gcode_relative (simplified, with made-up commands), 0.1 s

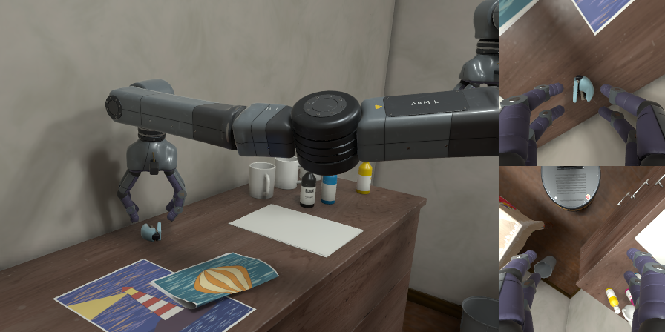R 526 94 275, 0 0 -100, 0 100 0, 151, tips 22 -87 176, 22 87 176, -22 87 176, -22 -87 176. L 483 877 69, 12 1 -99, -13 99 0, 62, tips 22 41 176, 22 -41 176, -22 -41 176, -22 41 176. Camera -553 767 466, 96 -10 -26, -9 -99 5

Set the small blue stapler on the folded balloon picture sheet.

T2 G91 G1 X0.9 Y0.6 Z-3.6
